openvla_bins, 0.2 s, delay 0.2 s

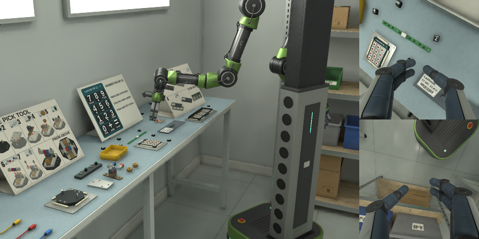R 879 43 2512, 0 95 31, -99 -4 11, 43, tips 0 -30 145, 12 29 147, -12 29 147. L -145 -9 2181, -21 98 2, -5 -3 100, 15, tips 0 16 145, 12 -15 147, -12 -16 147. Base. Camera 1632, 0 -95 -31

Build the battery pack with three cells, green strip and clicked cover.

128 128 128 128 128 128 87 128 128 128 128 128 128 128 128 128 118 132 117 140 92 116 31 128 128 128 128 128 128 128 128 128 128 128 128
